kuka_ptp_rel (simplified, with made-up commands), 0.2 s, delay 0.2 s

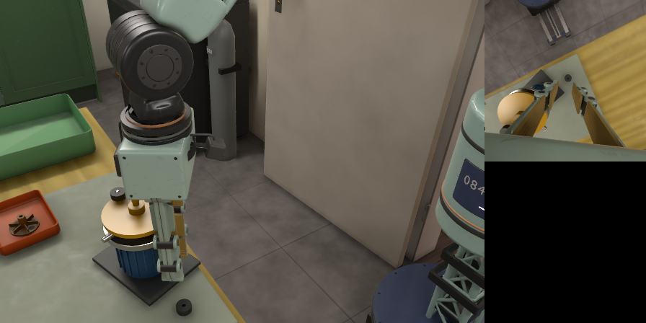R joints 6 45 93 0 42 28, 861 -93 138, 0 0 -100, 56 83 0, 40. Torso joints 162. Camera 1039 391 671, -44 -70 -57, -84 54 0

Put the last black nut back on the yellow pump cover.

PTP_REL {A1 -0.10, A2 1.43, A3 0.53, A4 0.40, A5 -2.06, A6 -9.31}
